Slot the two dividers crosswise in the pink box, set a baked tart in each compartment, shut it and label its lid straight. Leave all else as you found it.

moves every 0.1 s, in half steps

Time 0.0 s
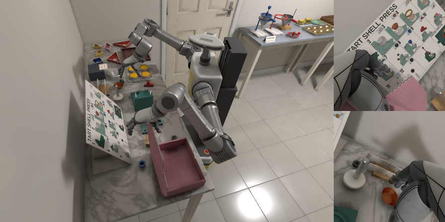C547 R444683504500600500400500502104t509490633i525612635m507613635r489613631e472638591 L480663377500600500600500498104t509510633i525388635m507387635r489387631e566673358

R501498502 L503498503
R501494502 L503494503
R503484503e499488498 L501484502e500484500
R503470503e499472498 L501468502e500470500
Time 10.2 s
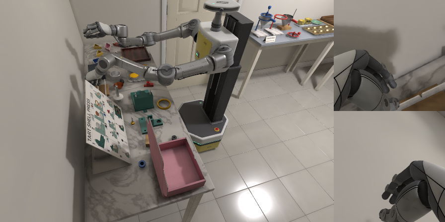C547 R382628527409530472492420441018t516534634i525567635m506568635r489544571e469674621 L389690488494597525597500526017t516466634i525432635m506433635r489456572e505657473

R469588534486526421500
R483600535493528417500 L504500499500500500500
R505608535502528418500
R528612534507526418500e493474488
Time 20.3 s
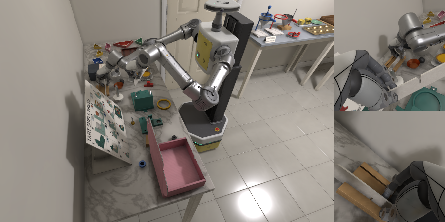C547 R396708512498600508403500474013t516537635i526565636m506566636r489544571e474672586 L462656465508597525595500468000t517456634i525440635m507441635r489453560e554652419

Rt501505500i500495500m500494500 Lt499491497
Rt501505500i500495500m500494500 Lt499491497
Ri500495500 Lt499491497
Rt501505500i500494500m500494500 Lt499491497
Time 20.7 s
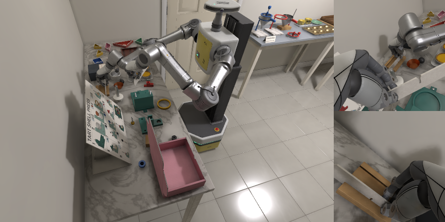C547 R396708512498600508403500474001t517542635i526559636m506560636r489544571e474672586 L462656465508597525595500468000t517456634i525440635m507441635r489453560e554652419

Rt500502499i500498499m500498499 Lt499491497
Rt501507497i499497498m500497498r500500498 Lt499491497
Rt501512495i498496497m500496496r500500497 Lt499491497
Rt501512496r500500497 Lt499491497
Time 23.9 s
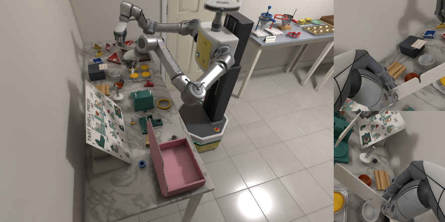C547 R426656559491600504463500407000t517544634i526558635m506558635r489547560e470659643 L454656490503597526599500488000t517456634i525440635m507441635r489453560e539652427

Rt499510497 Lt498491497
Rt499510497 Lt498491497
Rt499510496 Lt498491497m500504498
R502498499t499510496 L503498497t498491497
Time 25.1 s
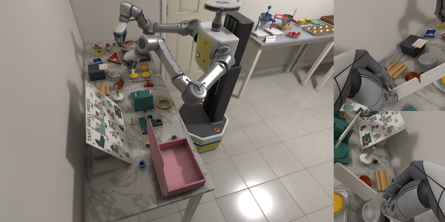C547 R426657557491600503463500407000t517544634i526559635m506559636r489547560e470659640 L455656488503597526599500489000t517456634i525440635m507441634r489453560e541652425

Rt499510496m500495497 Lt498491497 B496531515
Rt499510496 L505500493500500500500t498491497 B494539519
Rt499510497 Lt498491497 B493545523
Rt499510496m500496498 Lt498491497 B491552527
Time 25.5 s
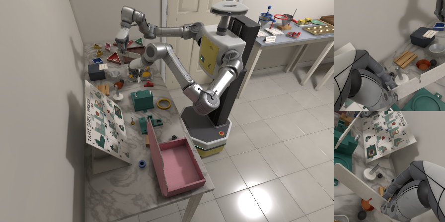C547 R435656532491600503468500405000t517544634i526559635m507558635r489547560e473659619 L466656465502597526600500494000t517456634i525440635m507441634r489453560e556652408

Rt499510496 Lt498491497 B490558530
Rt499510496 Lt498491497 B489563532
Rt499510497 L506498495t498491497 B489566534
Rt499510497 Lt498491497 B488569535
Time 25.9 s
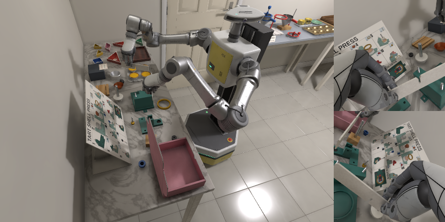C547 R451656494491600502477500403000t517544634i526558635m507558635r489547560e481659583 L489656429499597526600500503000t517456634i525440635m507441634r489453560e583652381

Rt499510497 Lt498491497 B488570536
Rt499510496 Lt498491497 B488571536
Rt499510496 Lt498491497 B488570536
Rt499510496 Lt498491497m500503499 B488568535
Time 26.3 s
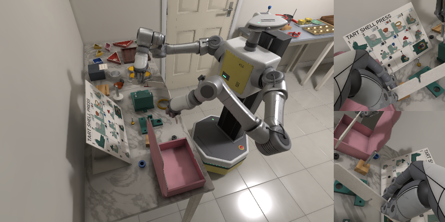C547 R474656451491600501488500401000t517544634i526558635m507558635r489547560e494659543 L518656391497597526599500514000t517456634i525440635m507441634r489453560e617652353

Rt499510497 Lt498491497 B489565533
Rt499510497 Lt498491497 B490560531
Rt499510497 Lt498491497m500504498 B491555528
Rt499510496 Lt498492497 B492548525
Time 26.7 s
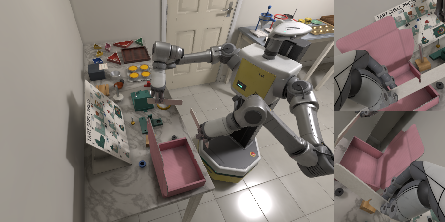C547 R497656416490600501497500400000t517544634i526558635m507558635r489547560e509659510 L547656361494597525597500523000t517456634i525440635m507441635r489453560e649652332

Rt499510496 Lt498492497 B494541521
Rt499510496 Lt498491497m499504498 B495534517
Rt499510497 Lt498491497 B496526513
R500500506499500498500t499510497 Lt498491497 B497517509
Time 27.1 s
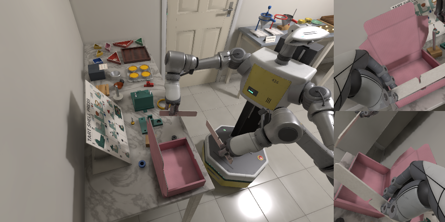C547 R512656397490600500502500400000t517544634i526558635m507558635r489547560e519659492 L565656345493597525596500528000t517456634i525440635m506441635r489453560e668652321

R500498506t499510497 Lt498491497 B499508504
Rt499510496 Lt498491497
Rt499510496 Lt498491497
Rt499510496 Lt498491497
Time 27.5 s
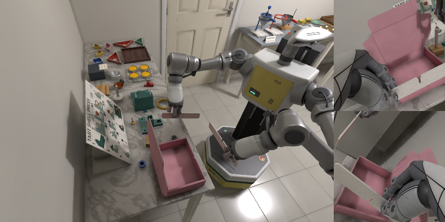C547 R514656396491600500503500400000t517544634i526558635m507558635r489547560e520659490 L567656343493597525596500529000t517456634i525440635m506441635r489453560e670652320

Rt499510497 Lt498491497
Rt499510497 Lt498491497
Rt499510497 Lt498491497
Rt499510496 Lt498491497
Rt499510496 Lt498491497
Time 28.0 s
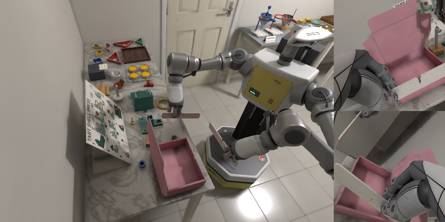C547 R514656395491600500503500400000t517544634i526558635m507558635r489547560e520659490 L567656343493597525596500529000t517456634i525440635m506441635r489453560e671652320

Rt499510496 Lt498491497
Rt499510497 Lt498491497
R500502503t499510497 L496502501t498491497
R495514507t499510497 L481514503t497491497
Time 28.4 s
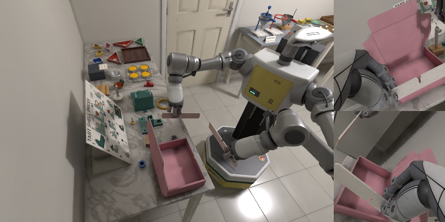C547 R514656395491600500503500400000t517544634i526558635m507558635r489547560e520659490 L567656343493597525596500529000t517456634i525440635m506441635r489453560e670652320

R489528512t499510496 L463528502t497491497
R483538517t499510496 L443540503t497491497
R483538517t499510496 L430550504t497491497
R486532514t498510497 L423556505t497491497
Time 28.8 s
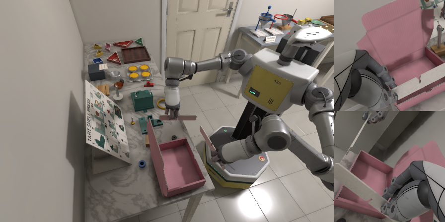C547 R510664398491600499503500400000t517544634i526558635m507558635r489547560e520664494 L556665343493597525596499529000t517456634i525440635m506441635r489453560e662656323

R492522509t498510497 L419558503t497491497
R498508504t498510497 L419560503t497491497
Rt499510496 L422558503t497491497
Rt499510496 L426554502t497491497
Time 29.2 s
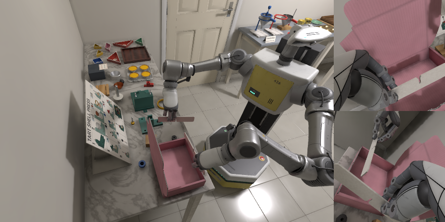C547 R509667399491600500503500400000t517544634i526558635m507558635r489547560e521666496 L538677344494597525596499528000t517456634i525440635m506441635r489453560e648662329

Rt498510496 L437544503t497491497
Rt498510497 L454534502t497491497
Rt498510497 L472520500t497491497
Rt498510497 L487508500t497491497
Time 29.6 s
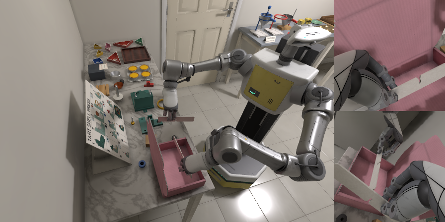C547 R509667399491600500503500400000t517543634i526558635m507558635r489547560e521666496 L527685344493597525596499528000t517456634i525440635m506441635r489453560e640664334

Rt498510496 Lt497491497
Rt498510496 Lt497491497
Rt498510496 Lt497491497
Rt498510497 Lt497491497
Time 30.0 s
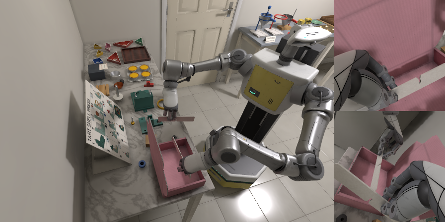C547 R509667399491600500503500400000t517544634i526558635m507558635r489547560e521666496 L527686344493597525596500529000t517456634i525440635m506441635r489453560e640664334

Rt498510497 Lt497491497
Rt498510497 L504498499t497491497
R503498500t498510496 Lt497491497
Rt498510496 Lt497491497
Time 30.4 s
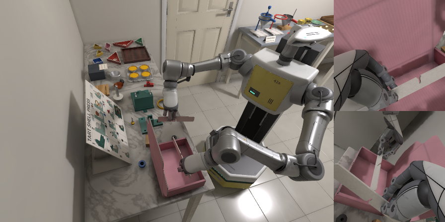C547 R509667399491600500503500400000t517544634i526558635m507558635r489547560e521666496 L527686343493597525596500529000t517456634i525440635m506441635r489453560e640665334

Rt498510496 Lt497491497
Rt498510497i499495498 Lt497491497
R502498499t498510497 L501498502t497491497
R503508487500496500500t498510497 L492506499501502504500t497491497
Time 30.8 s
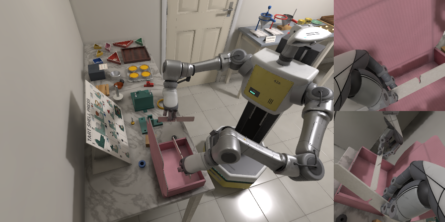C547 R509667399491600500503500400000t517543634i526558635m507558635r489547560e521666495 L527686344493597525596500529000t517456634i525440635m506441635r489453560e640665334

R504520471500492500500t498510496 L480520498499504508500t497491497
R504534452500486500500t498510496 L479538497499504508500t497491497
R504544439500482500500t498510496 L483552499498504507500t497491497
R504548434500480500500t498510497 L492558499500502506500t497491497
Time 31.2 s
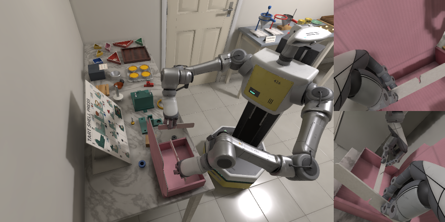C547 R509674390492600499512500401000t517544634i526558635m507558635r489547560e522668488 L522693343489596524597505526000t517456634i525440635m506441635r489453560e639669336

R504546434500480503500t498510497 L497560500t497491497
R504542434498482501500t498510497 L501554502t497491497
R506540435498486501500t498510496 L503546503t497491497
R509536435498490501500t498510496 L503534500t497491497
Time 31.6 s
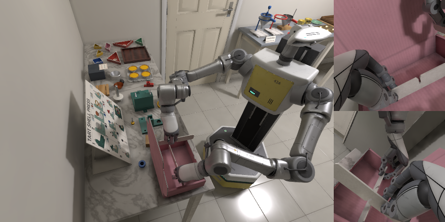C547 R510684375492600498525500403000t517544634i526558635m507558635r489547560e525670476 L522705343488596525596506526000t517456634i525440635m506441635r489453560e640676338

R510532437498492501500t498510496 L503526500t497491497
R511526439t498509497 L503514500t497491497
R512522443t498509497 Lt497491497
R510518450t498510497 Lt497491497
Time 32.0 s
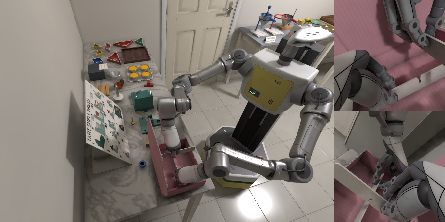C547 R511690362492600498529500404000t517543634i526558635m507558635r489547560e529670465 L522709343487596525596506526000t517456634i525440635m506441635r489453560e640678338

R508512460498500501500t498510497 Lt497491497
R506508476t498510497 Lt497491497
R504502492t498510496 Lt497491497
Rt498510496 Lt497491497
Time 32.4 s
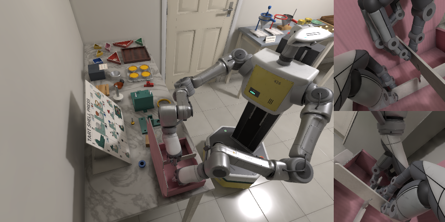C547 R512693356492600498529500404000t517544634i526558635m507558635r489547560e532669460 L522709343487596525596506526000t517456634i525440635m506441635r489453560e640678338

Rt498510496 Lt497491497
Rt498509497 Lt497491497
Rt498509497 Lt497491497
R498502501497500500500t498510497 Lt497491497
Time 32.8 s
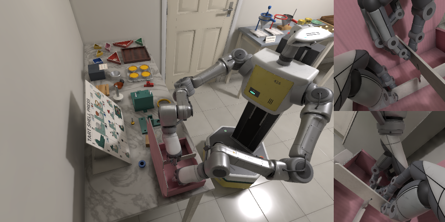C547 R512692356492600497529500404000t517543634i526558635m507558635r489547560e532669460 L522709343487596525596506526000t517456634i525440635m506441635r489453560e640678338

R492510499492498499500t499510497 Lt497491497
R489520499489496499500t499510497 Lt497491497
R493528501493498501500t498510496 Lt497491497
R498528501t498510496 Lt497491497
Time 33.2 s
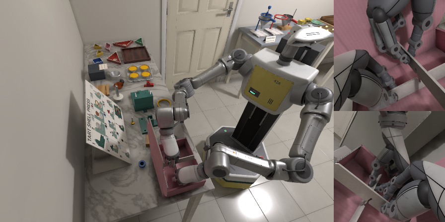C547 R510697355492599492530495405000t517544634i526558635m507558635r489547560e532673461 L522709343487596525596506526000t517456634i525440635m506441635r489453560e640678338

R503522500t498510496 Lt497491497
R504518502t498509497 Lt497491497
R504518502t498509497 Lt497491497
R501520502t498510497 Lt497491497
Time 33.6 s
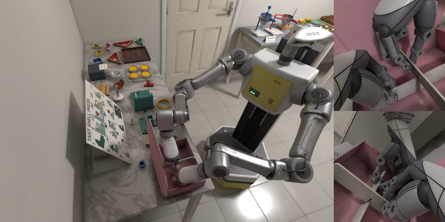C547 R510702355492599492530495405000t517543634i526558635m507558635r489547560e533676462 L522709343487596524596506526000t517456634i525441635m506441635r489453560e640678338

R501524502t499510497 Lt497491497
R503526500t499510497 Lt497491497
R504526502t499510496 Lt497491497
R503522503t499510497m499495498 Lt497491497i499505498
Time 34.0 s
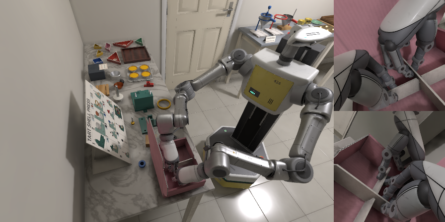C547 R510708355492599492530495405000t517544634i526558635m507559635r489547560e534679462 L522709343487596525596506526000t517456634i525441635m506441635r489453560e640678338

Rt499510497 Lt497491497
Rt499510497 Lt497491497
R501498502t499510497 Lt497491496
Rt499510496 Lt497491496
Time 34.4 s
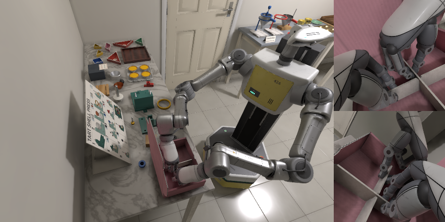C547 R510709355492599492530495405000t517543634i526558635m507559635r489547560e534679463 L522709343487596524596506526000t517456634i525441635m506441635r489453560e640678338

Rt499506498i499497499m500497499 Lt498495498i500503499m500502499
R501496502t500501500i500499500m500499500 Lt500499500i500501500m500501500
Rt500499500i500501500m500501500 L501496502t500500501i500499500m500499500
R501494502 Lt500501500
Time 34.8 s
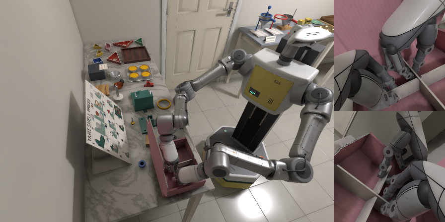C547 R510708355492599492530495405001t517542635i526559635m507560636r489547560e534679463 L522709343487596525596506526001t517458635i526440635m506440635r489453560e640678338

R501488502t500499500i500501500m500501500 L501488502i500499500m500498500
R501468502t500499500i500501500m500502500 L503470503t500501500i500498500
R501446507t499496500i500504500m500504500 L503448497t499504500i500496500m500496500e494466492
R498420520t499492500i500508500m500507500r500498504 L507426486t499508500i500492500m500492500r500502504
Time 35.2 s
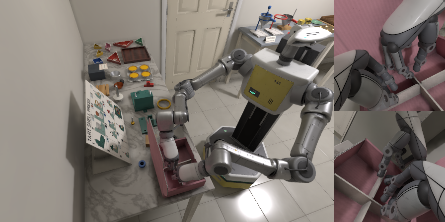C547 R510701356491599492530495405006t517539634i526562635m507563636r489547560e533676462 L522701342487596524596506526006t517460634i526437635m506438635r489453560e640675337

R502404530t498490500i500511500m500510500r500499505 L517410480496500498500t498511499i500489500m500489500r500501505
R511396538500498503500t498489500i500512501m500511500r500499506 L538406486489498493500t498512500i500488501m500488501r500501506
R525394539501498504500t498489499i500512500m500511499r500499506 L556406495482496491500t498512500i500488500m500488500r500501506
R535394539502498506500t498488500i500512500m500511500r500499505 L568410506477496488500t498512500i500488500m500489500r500501505
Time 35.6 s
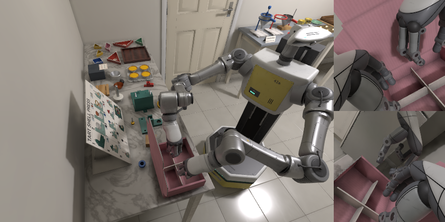C547 R513679364489599491531495405033t515526634i526576636m507576635r489545568e528668467 L530682339491598515596505527035t515474634i526423635m506423635r489455568e643664332

R540396535504498507500t498488500i500512500m500511500r500498504 L574414514473496486500t498512500i500488500m500489500r500502504
R538402533505498506500t498488500i500511500m500511500 L575418515472494485500t498512500i500489500m500489500
R533412530504498505500t498489500i500511500m500511500r500499502 L574420516473494486500t498512500i500489500m500488500
R526434522t498489500i500511500m500511500r500500501 L568424516476494486500t498511500i500489500m500488500r500500501
